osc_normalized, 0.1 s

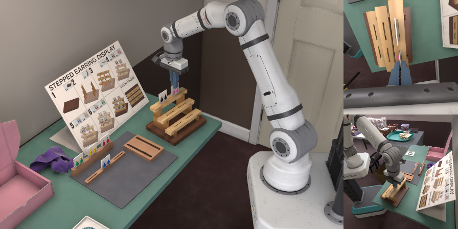R 438 -417 172, -3 2 -100, 76 -65 -4, 2. Base. Camera 387 1021 1111, 4 -80 -60, -100 -4 -1

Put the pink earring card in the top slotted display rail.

[0.000, 0.000, 0.000, 0.000, 0.000, 0.000, 0.73, 0.000, 0.000, 0.000]
